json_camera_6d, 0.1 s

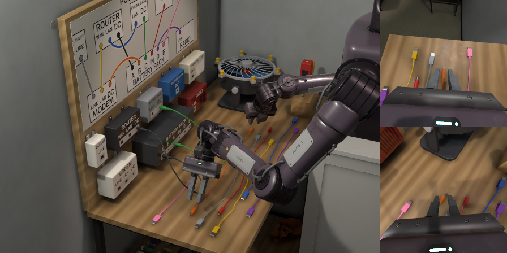R 248 -23 2077, -11 43 90, 98 -11 17, 21. L 14 220 1663, -24 97 -3, -90 -21 37, 21. Base. Camera 1085, -1 -86 -50
{"right": {"position": [0.248, -0.023, 2.077], "rotation": [-0.171, -0.898, 0.406, 0.979, -0.109, 0.171], "gripper": 0.021}, "left": {"position": [0.014, 0.220, 1.663], "rotation": [-0.355, -0.121, -0.927, -0.904, -0.210, 0.373], "gripper": 0.021}, "base": [0.000, 0.000, 0.000]}

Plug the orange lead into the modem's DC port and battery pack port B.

{"right": {"position": [0.247, -0.023, 2.076], "rotation": [-0.140, -0.900, 0.412, 0.986, -0.090, 0.137], "gripper": 0.021}, "left": {"position": [0.014, 0.220, 1.663], "rotation": [-0.355, -0.121, -0.927, -0.904, -0.210, 0.373], "gripper": 0.021}, "base": [0.000, 0.000, 0.000]}
